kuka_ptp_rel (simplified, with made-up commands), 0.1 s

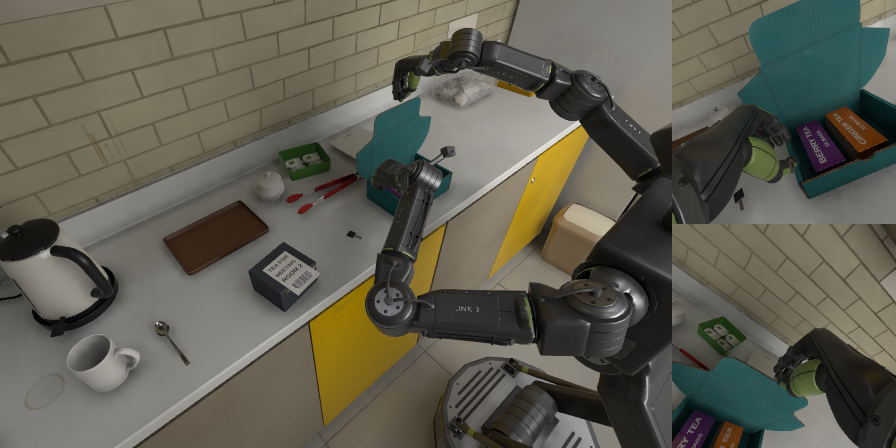R joints 116 2 -87 49 -113 73 -130, 676 6 302, 30 1 -95, 95 0 30, 0, tips 15 41 124, 21 51 125, 5 49 125, -12 51 122, -28 53 109. L joints 74 42 -61 108 48 -70 67, 576 106 109, 23 -34 -91, -97 -1 -24, 24, tips 15 -27 124, 21 -66 125, 4 -67 125, -13 -67 122, -28 -69 109. Torso joints 366. Base. Camera 44 732 747, 57 -44 -69, -64 -77 -3

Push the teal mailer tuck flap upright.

R: PTP_REL {A1 -0.37, A2 0.46, A3 -0.28, A4 1.11, A5 -0.32, A6 -0.16, A7 0.80}
R: SET_thumb({thumb_x -0.7, thumb_y 1.0, thumb_z -0.3})
L: PTP_REL {A1 -0.71, A2 0.01, A3 -0.21, A4 -0.05, A5 -0.70, A6 0.59, A7 0.14}
